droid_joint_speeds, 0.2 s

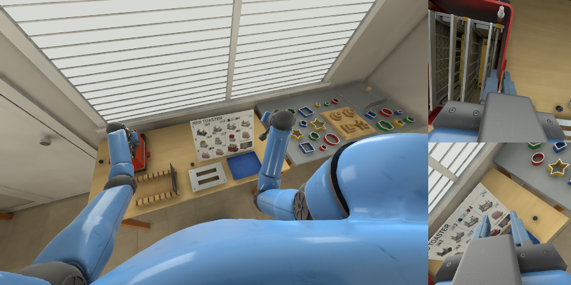R joints 26 9 132 0 -97 16, 511 -421 370, 62 -29 -73, -59 -78 -19, 40. L joints 10 39 55 3 -78 -10, 706 312 169, 26 0 -96, -1 -100 0, 13. Torso joints 800. Base. Camera 100 -19 914, 54 -15 -83, -27 -96 0

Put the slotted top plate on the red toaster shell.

[0.00, 0.00, 0.00, 0.00, 0.00, 0.00, 0.57, -0.02, -0.05, 0.47, -0.03, -0.41, -0.01, 0.53, 0.000, 0.000, 0.000, 0.00]
